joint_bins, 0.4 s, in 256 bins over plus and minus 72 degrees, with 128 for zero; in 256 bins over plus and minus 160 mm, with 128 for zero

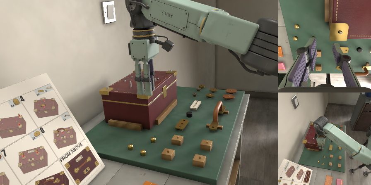R joints -74 106 73 93 72 104 154, 681 213 978, 1 0 -100, 4 -100 0, 34. Torso joints 591. Camera 333 851 1223, 48 -81 -34, -87 -48 -8

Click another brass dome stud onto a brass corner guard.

117 118 136 139 137 119 133 73 128
